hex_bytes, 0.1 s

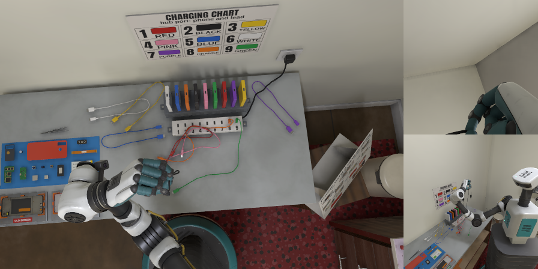R -62 651 13, 97 19 -14, 24 -76 61, 0, tips 17 38 106, 20 48 107, 7 45 62, -10 43 56, -22 42 51. Base. Camera 2091, -1 99 17, 100 1 0

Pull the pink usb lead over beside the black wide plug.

7FC7FD7F7800800800FEB8008008008008008008008008008008008008008008007F77FB7ED
